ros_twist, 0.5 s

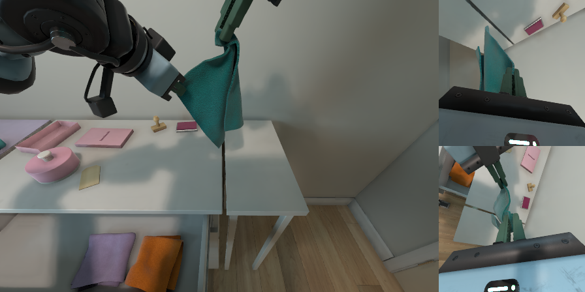R 583 -10 1204, 20 46 -86, 75 49 44, 7. L 557 88 1107, 69 -26 -67, 60 72 34, 3. Base. Head 0 42. Camera 221 0 1244, 74 0 -67, 0 -100 0

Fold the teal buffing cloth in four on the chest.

right_twist: {linear: {x: 0.000, y: 0.000, z: 0.000}, angular: {x: 0.00, y: 0.00, z: 0.00}}
right_gripper: {position: 0.005}
left_twist: {linear: {x: 0.000, y: 0.013, z: -0.003}, angular: {x: 0.03, y: 0.02, z: -0.03}}
left_gripper: {position: 0.000}
cmd_vel: {linear: {x: 0.000, y: 0.000}, angular: {z: 0.000}}
head: {pan: 0.00, tilt: 0.00}
